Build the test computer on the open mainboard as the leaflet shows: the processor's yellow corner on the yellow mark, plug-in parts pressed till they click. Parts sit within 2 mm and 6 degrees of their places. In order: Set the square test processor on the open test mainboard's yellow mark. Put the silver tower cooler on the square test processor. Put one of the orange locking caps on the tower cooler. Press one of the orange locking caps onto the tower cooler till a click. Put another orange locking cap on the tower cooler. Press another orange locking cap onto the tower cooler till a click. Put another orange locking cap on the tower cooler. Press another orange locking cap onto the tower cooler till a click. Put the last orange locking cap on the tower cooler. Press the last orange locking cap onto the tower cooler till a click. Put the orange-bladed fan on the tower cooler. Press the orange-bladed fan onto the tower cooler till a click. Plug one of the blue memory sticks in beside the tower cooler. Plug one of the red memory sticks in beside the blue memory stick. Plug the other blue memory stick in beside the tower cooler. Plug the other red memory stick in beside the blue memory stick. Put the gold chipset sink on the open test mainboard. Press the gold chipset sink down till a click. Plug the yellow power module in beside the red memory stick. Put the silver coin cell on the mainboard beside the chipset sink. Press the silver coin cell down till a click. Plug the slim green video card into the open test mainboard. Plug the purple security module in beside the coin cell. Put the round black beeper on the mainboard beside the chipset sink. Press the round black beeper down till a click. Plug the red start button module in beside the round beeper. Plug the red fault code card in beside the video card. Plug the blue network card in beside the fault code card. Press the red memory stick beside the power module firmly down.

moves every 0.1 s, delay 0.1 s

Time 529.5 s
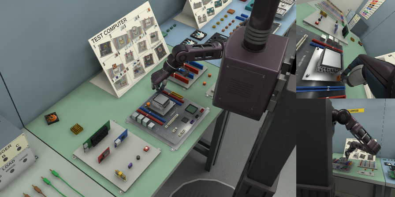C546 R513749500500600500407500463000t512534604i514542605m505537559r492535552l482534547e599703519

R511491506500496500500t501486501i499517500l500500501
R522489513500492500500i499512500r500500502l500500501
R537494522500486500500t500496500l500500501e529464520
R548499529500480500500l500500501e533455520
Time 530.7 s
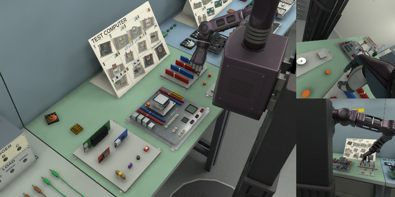C546 R564746533499600500468500405016t512519604i513560605m505537562r492534555l482533550e619667533

R535509520500485499500
R522515512500491499500
R510512504
hold
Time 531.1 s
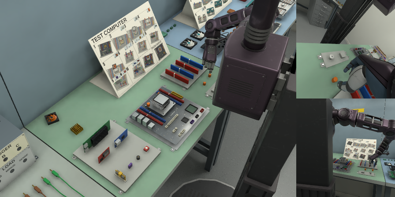C546 R577750541499600500485500401016t512519604i513560605m505537562r492534555l482533550e619666533

hold
hold
hold
R500509499e496507500
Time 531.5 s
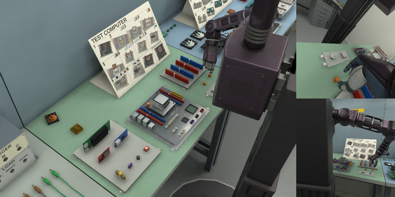C546 R577751541500600500486500401016t512519604i513560605m505537562r492534555l482533550e619668533

R500517499e494514499
R499518499e494517498
R499515499500499500500e496513497
R499508499
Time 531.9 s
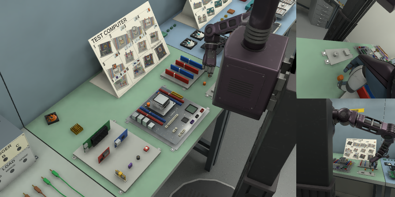C546 R578756541500600500486500401016t512519604i513560605m505537562r492534555l482533550e618672532

hold
R500500499
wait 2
Rt500505500i500495500
hold
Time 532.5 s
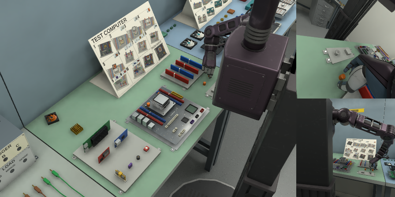C546 R578758541500600500487500401016t512519604i513560605m505537562r492534555l482533550e617674532

Ri500494500
Rt500504500i500494500
Rt500503500i500494500
Rt500503500i501494500
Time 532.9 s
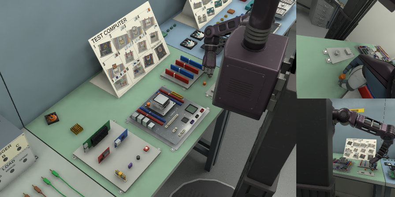C546 R578758541500600500486500401008t513524604i513554606m505537562r492534555l482533550e617674532

Rt500504500i501494500
Rt500501500i500497499
Rt501506498i501493497m500500499r500500499l500500499
Rt501510497i502489496m500500497r500500497l501500498
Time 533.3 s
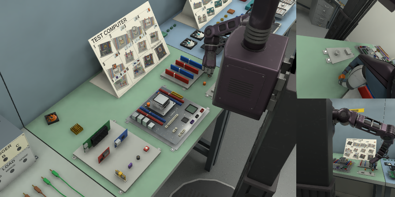C546 R578758541500600500486500401004t513526605i513550606m505537562r492534555l482533550e617674532

R496495495t501513496i502489496
R489487487500501500500i502489496m500500497l501500498
R479483476t501513496m500500497r500500498l501500498
R468486465500502500500r500500498
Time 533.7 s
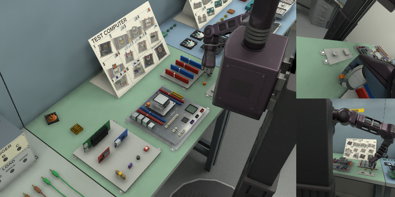C546 R576756539500600500486500401003t513527604i514548605m505537559r492534553l483533548e617671532

R460488457500503500500m500500497r500500498l500500498
R457488453500503500500
R456488453500503500500t502512496m500500498r500500498l500500498
R456488452499503500500m500500498r500500498
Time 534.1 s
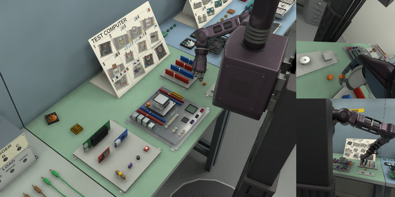C546 R561751522501600501483501401003t512527604i514548605m505537556r492534551l483533546e616673533

R456489452499503500500
R456488452500503501500
R458489454500503501500i501488496m500501498r500501499l500501499e470525496
R460490456500503500500e466522496
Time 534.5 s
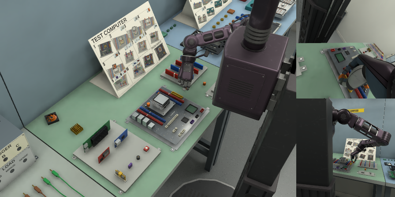C546 R543746503500600500479501402003t513527604i514549605m505537554r492533549l482533545e608686530

R468496465e468515497
R479505476499502500500e478511496
R489510487r499501499l500501499
hold
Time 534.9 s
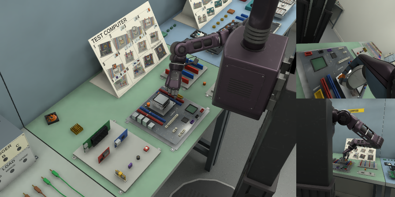C546 R530744490501600501477501403003t513528604i513549606m505538553r492534548l482534544e595693528

hold
hold
R500501499
R500503499r500501499
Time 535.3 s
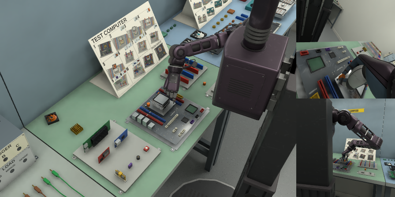C546 R529746488500600500475500403003t513528604i513549606m505538553r491535548l482535543e594694528

R500505499
R500505499
R500504499
R500503499
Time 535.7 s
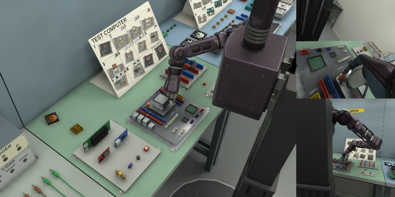C546 R529748488500600500475500403003t513528604i513549606m505538553r491536547l482535543e594695527

R500503499
R500503499
R500502500
R500501500
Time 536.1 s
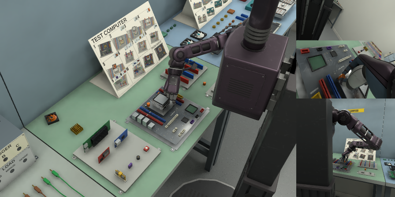C546 R529749487500600500476500403003t513528604i513549606m505538553r491536547l482535543e594695527

hold
hold
R500502500
R499504500
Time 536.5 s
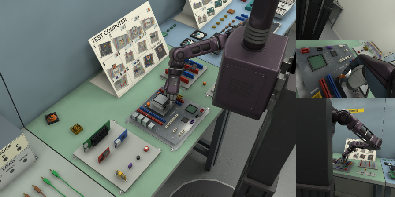C546 R529750488500600500476500403003t513528604i513549606m505538553r491536547l482535543e594695527

hold
hold
hold
Rt501505499i501493498
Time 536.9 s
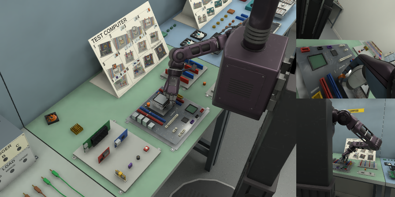C546 R529751488500600500475500403003t513528604i513549606m505538553r491536547l482535543e594696526

Rt500499500i500499500
Rt500498500i500502500
Rt500496500i500504500
Rt500494500i499508499m500500502r500500501l500500501
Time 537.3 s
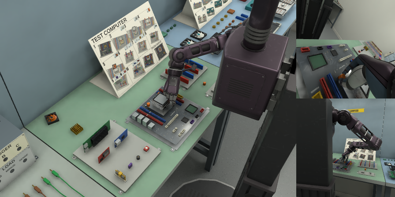C546 R529751488500600500476500403005t513526604i513550606m505538553r491536547l482535543e594696526

Rt500496500i499508499m500497504r500497503l501498502
Rt500499500i500504499m500500504r500498505l500499504
Rm500498504r500499503l500499503
R500498499i500499500m500500506r500500502
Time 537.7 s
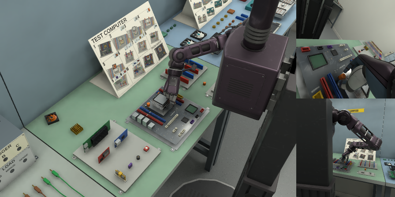C546 R529751488500600500475500403013t513522604i512558605m505536556r492534550l482533545e594696526

R500494499r500501504l500500501
R500491499i500499500m500501503l501500501
R500491499t500499500m500501501l501500501
R500494499i500499500m500501501r500500501l500500501
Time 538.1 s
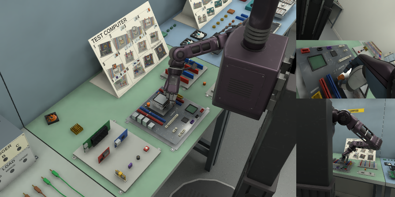C546 R529749488500600500476500403012t513523604i513558605m505536561r492534554l482533547e594695527

Rm500500501r500499501l500500501
Rl500500501
Rl500500501
Rl500500501
Rt500504500i500496500l501500501
hold
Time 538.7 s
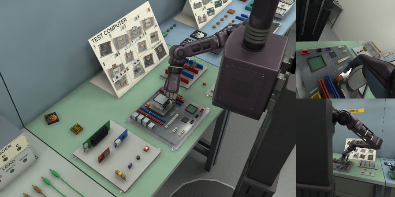C546 R529747488500600500475500403012t513522604i513557605m505536562r492534556l482533549e594694527

Ri500496500
Rt499503500i500496500
Rt500503500i501496500
Rt500503500i501495500
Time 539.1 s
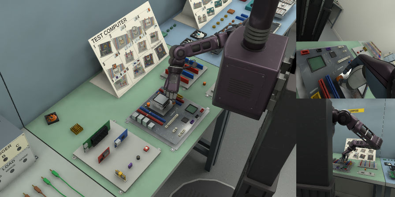C546 R529747488500600500475500403007t513525604i513553605m505536562r492534556l482533550e594694527

Rt500504500i500495500
Ri500496500
Rt500504500i500495500
Rt500504500i501495500
